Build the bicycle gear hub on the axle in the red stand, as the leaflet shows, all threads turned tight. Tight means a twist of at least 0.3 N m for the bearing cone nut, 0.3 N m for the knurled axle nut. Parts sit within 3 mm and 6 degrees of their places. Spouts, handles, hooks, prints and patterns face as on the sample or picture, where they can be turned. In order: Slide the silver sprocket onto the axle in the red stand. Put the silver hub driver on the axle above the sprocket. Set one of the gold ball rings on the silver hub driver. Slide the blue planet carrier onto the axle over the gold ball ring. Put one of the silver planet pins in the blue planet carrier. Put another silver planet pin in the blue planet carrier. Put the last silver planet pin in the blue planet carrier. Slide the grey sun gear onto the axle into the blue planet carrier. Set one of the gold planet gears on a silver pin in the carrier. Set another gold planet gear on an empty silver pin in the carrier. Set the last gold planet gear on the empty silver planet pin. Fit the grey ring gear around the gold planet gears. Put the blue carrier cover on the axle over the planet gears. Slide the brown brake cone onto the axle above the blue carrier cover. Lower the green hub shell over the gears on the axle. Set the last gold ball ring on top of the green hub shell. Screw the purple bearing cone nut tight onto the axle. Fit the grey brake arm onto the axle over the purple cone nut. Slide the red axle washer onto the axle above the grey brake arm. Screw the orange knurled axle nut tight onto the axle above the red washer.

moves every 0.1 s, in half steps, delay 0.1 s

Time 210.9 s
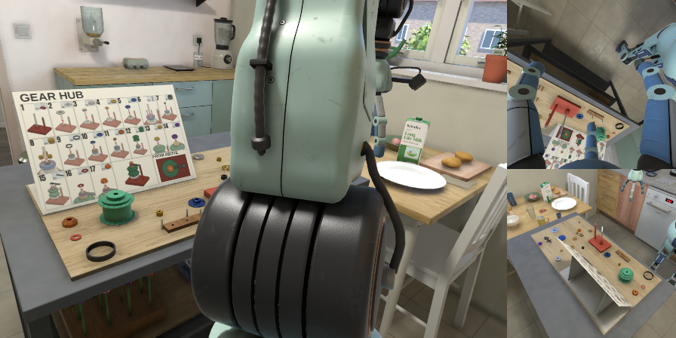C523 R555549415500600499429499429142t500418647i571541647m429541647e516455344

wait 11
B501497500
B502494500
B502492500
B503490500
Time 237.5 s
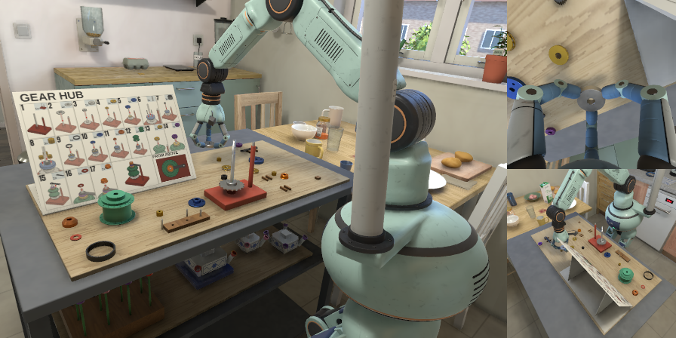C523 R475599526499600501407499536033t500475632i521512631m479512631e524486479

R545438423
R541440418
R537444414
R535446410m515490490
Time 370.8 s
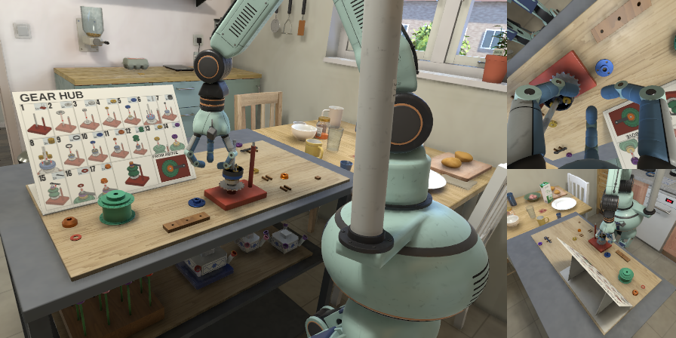C523 R480590459501600500408501540033t500474633i520512632m480512632e534461446

R475542490499502502500
R482532493
R487526494
R490516497500502500500
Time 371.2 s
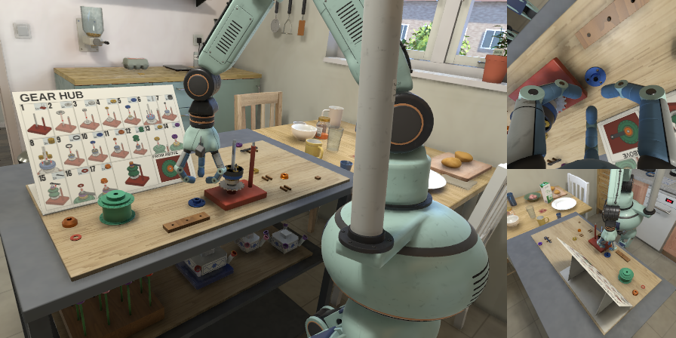C523 R475600457501600500409501541032t500476632i521512633m480512632e526466447

R494508498
hold
hold
hold
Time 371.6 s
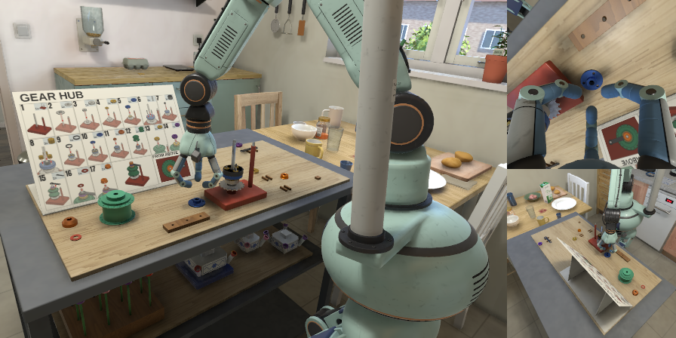C523 R474602456501600500409501542032t500476632i521512633m480512632e523468447

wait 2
R500510500500502500500
R500522500500504500500
R499538502499506502500
R499546502500510503500
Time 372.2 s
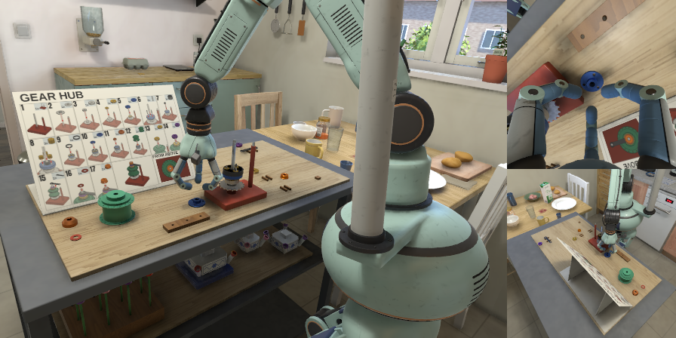C523 R474604456501600500410501543032t500476632i521512633m480512632e522469447

R500544500
R500534500500504500500
R500524500
R500520500
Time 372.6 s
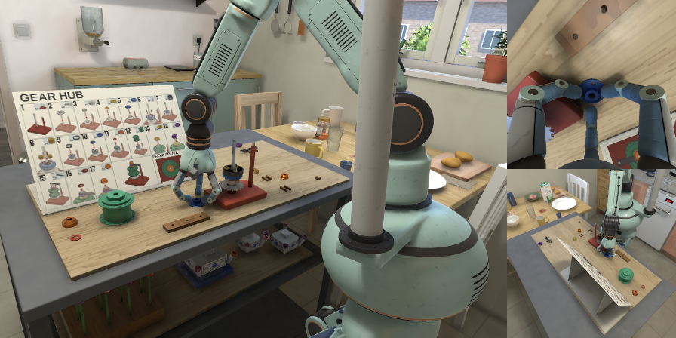C523 R474613456500600500412500548032t500476632i521512633m480512632e517475449

hold
R500506500t500503501i496498501m504498501
hold
Rt500503501
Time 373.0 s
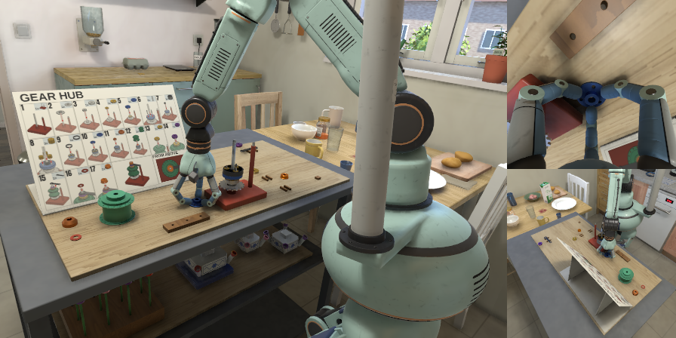C523 R474615456500600500412500548030t500476632i520511632m480512632e515476450

Rt500503500i496498500m504498500
Rt500503500i496498500m504498500
Rt500503501i496498501m504498501
Rt500503501i499500501m501499501
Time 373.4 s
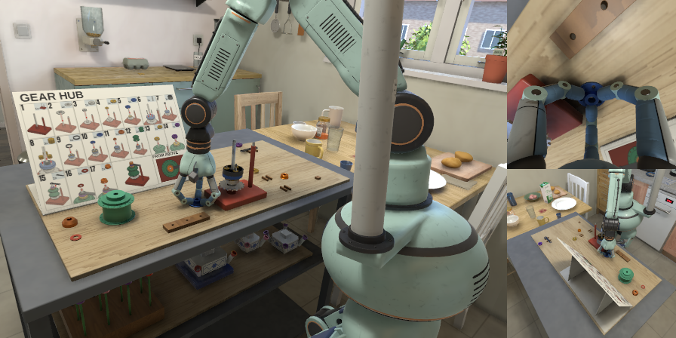C523 R473615456500600500412500548020t500481632i515508632m485509632e515476450

Rt500503501i501501501m499501501
Rt500501499i497499498m503498498
Rt500504497i491495494m509495494
Rt500508495i485491490m514491490
Rt500509494i485491489m515491489
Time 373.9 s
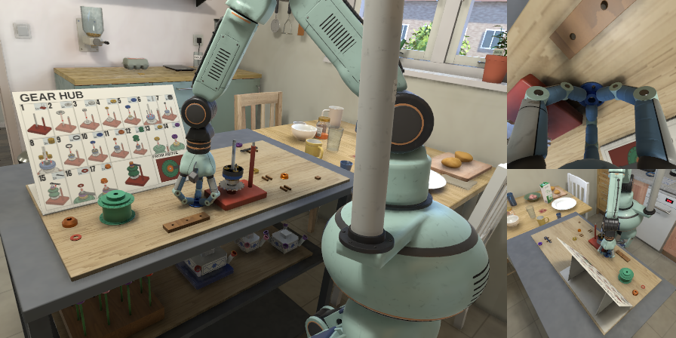C523 R473615456500600500412500548016t500483631i514508631m487508631e515476450

Ri485492490m514492490
hold
Rt500509495
hold
R501504498500500500500
hold
R500502500
R500492500
R503476500500496500500
R506448499500486500500
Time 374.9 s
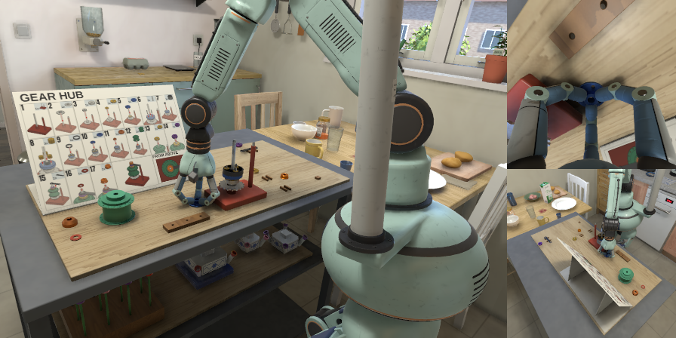C523 R473615456500600500412500548015t500484631i513507632m487507631e516476449

R507422501500476500500
R514406501500470500500
R522400502500466500500
R527400504501466498500
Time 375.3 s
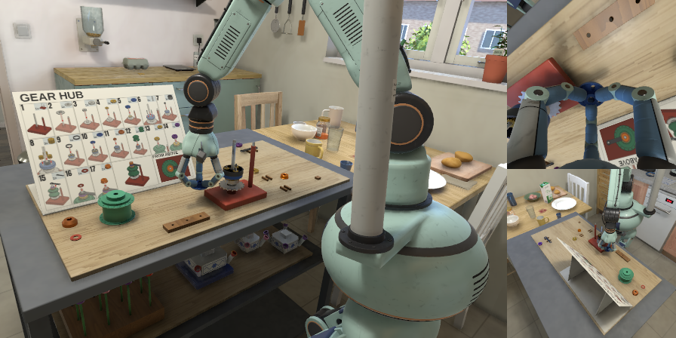C523 R475599457499600500406499534015t500483631i513507632m487507631e526466447

R533400506501466498500
R541404513500464500500
R547412518500464500500
R557440528500468497500
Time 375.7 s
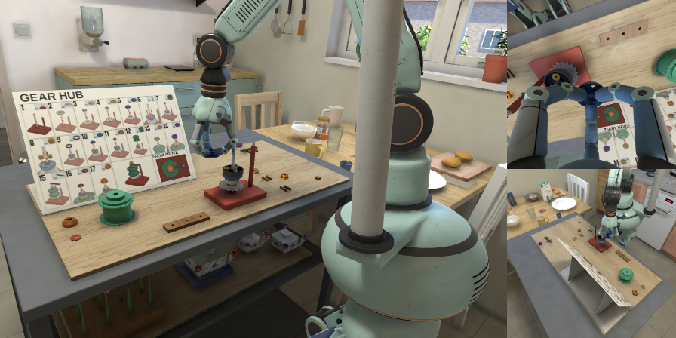C523 R482578458499600500400499508015t500483631i513507632m487507631e545455443

R559472535500474497500
R544494531501480498500
R529504521501488498500
hold
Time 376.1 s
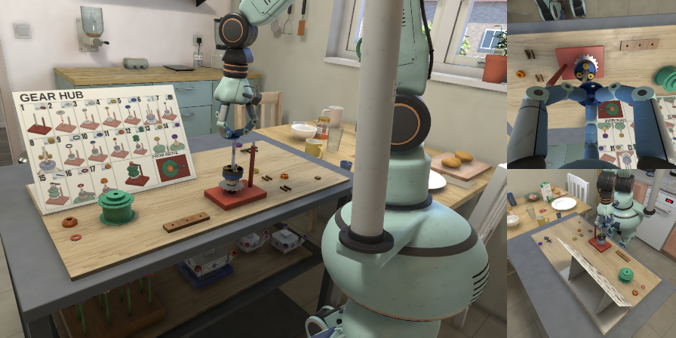C523 R494569465499600500401499487015t500483631i513507632m487507631e557451441

R503502503
hold
hold
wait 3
R499502502500498500500
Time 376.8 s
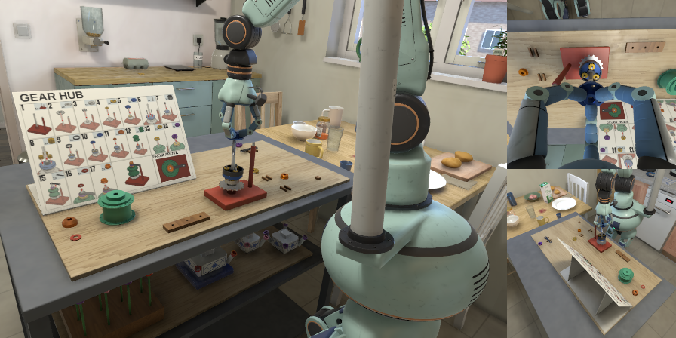C523 R495570466500600500401500485015t500483631i513507632m487507631e557451441

R499504502500496500500
R499506502m515493489
R500508500
R500510500
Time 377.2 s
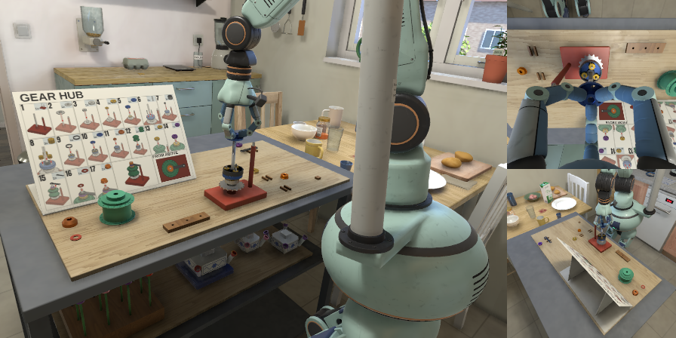C523 R495571466500600500401500483015t500483631i513507632m487507631e557451441

R500512500
R500508500
hold
hold
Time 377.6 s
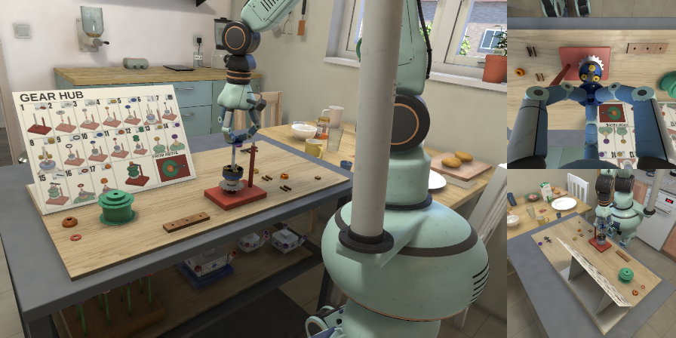C523 R495573466500600500401500483015t500483631i513507632m487507631e555451442

R500510500
R500522500
R500542500
R502556501
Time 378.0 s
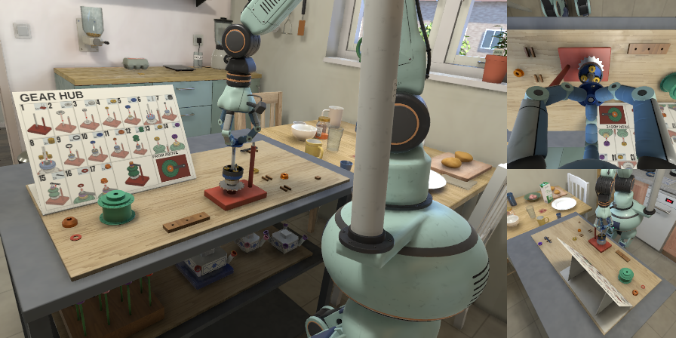C523 R495575466500600500401500483015t500483631i513507632m487507631e554452442

R502558501
R500552500
R500538500
R500524500
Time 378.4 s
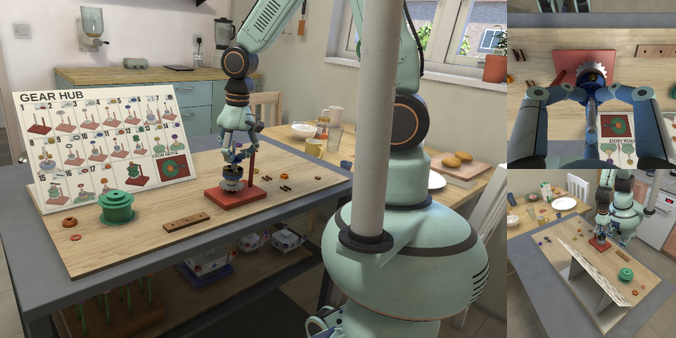C523 R495587466500600500401500483015t500484631i513507632m487508631e545456446

R501518498
R500514500
R500508500
hold
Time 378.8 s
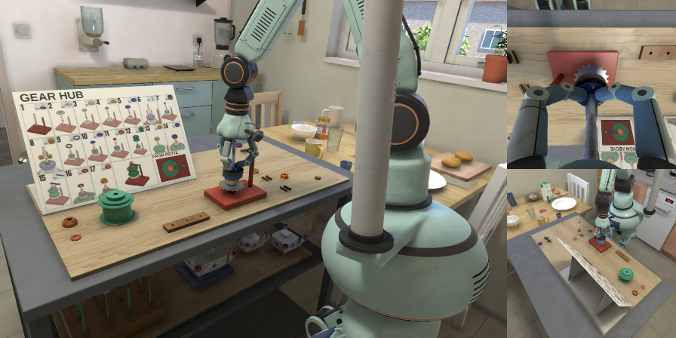C523 R495592466500600500401500483015t500484631i513507631m487508631e542457448

hold
R500502500500514500500
R500502500500526500500
R500502500500532500500
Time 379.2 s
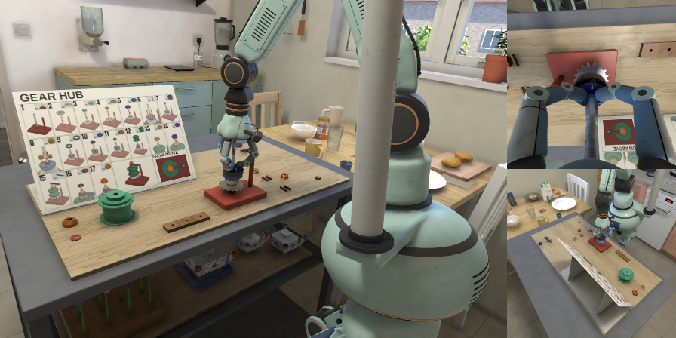C523 R495592466500600500400500490015t500484631i513507631m487508631e542457448

R500500500500534500500
R500500500500534500500
R500500500500530500500
R500500500500520500500
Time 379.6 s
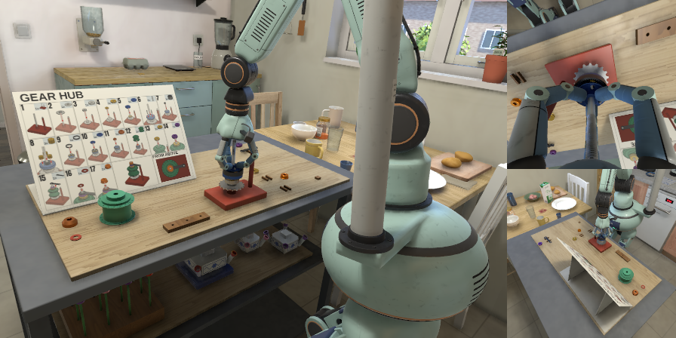C523 R495592466500600500401500515015t500484631i513507632m487508631e542457448

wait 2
Rt500507496i488495492m512494492
Rt500502499i496498498m504498498
Rt500499500i501500500m499500500
Rt500497500i503502500m497502500
Rt500496500i504502500m496502500
hold
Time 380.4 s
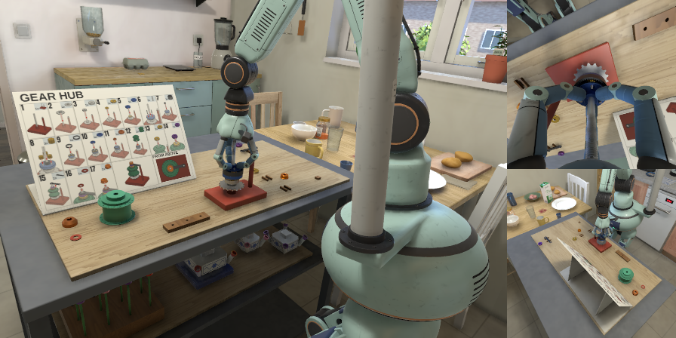C523 R495592466500600500402500520018t500482631i515507632m486509632e542457448

hold
Rt500498500
hold
Rt500499500
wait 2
R500486500t500493501i509506501m492504501
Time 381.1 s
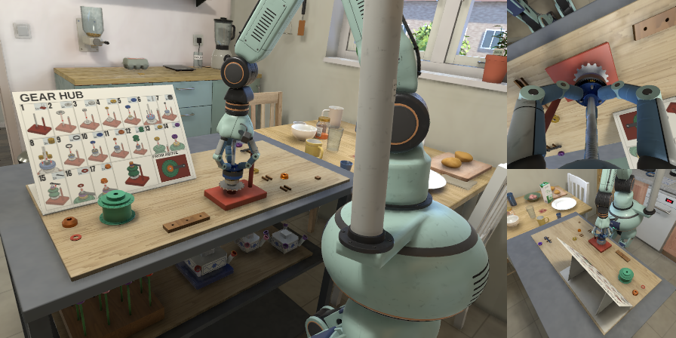C523 R495592466500600500402500520024t500478631i517509632m483510632e542457448

R500470500t500492501i510507501
R501442498t500494501i507505501
R501420498
R500418497
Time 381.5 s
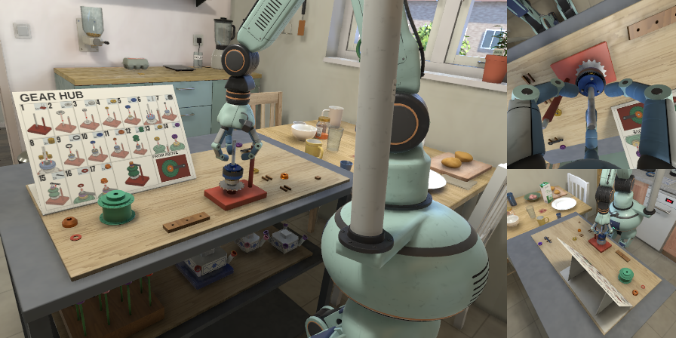C523 R495583466500600500402499520041t500471632i526514633m476514633e547455445

R494430495498502499500m499501500
R472458480498504499500i499500500
R449484461500506500500
R428506446500508500500
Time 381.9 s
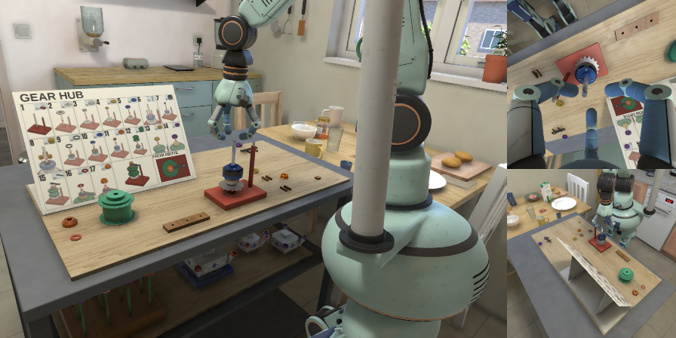C523 R491570463500600500402500522042t500471632i526515633m475515633e556451441

R414516441498510499500
R407522440498510499500
R406526444499510502500
R405528446499510502500
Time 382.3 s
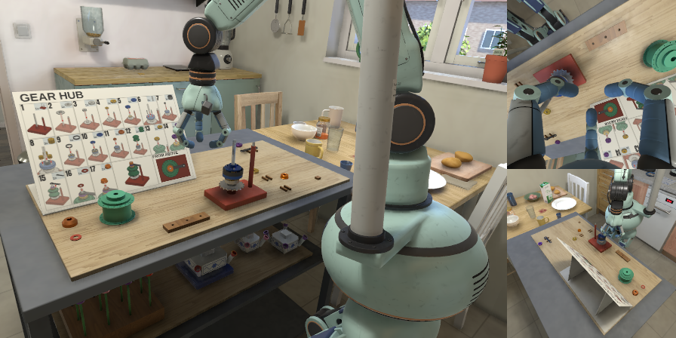C523 R473574450501600500404501529042t500471632i525514633m475515633e543456441

R405530449499510502500
R404532453499510502500
R402532456500510503500
R400532458500510503500
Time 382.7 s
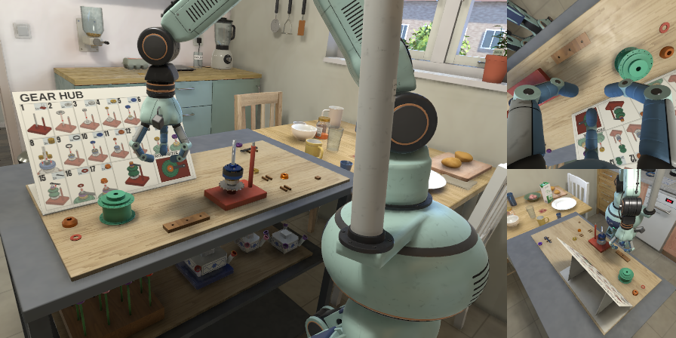C523 R452580439501600500407501536042t500471632i525514633m475515633e525465438

R399536459499510502500
R403538465499510502500
R400540465499510502500
R401544466500510503500
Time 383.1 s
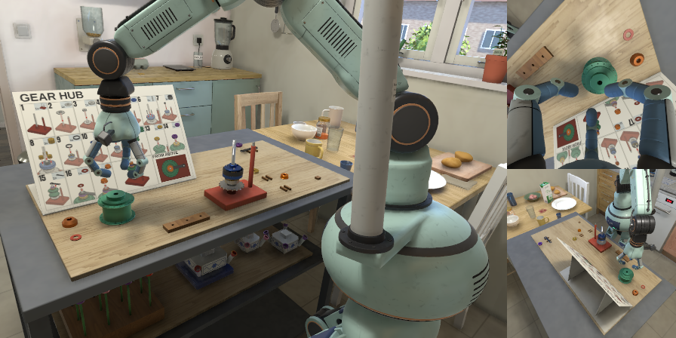C523 R431588431501600500410501543042t500471632i525514633m475515633e508480434

R403548467500510503500
R410548471499510504500
R421546477497510503500
R443536485499506502500
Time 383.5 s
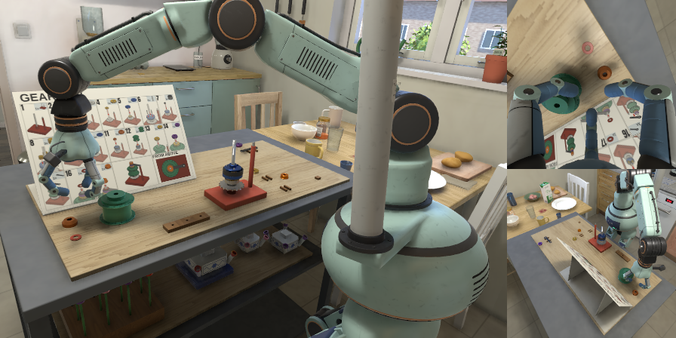C523 R411598424501600500413500550042t500471632i525514633m475515633e494501429

R465526492502504501500
R484512497500502503500
hold
hold
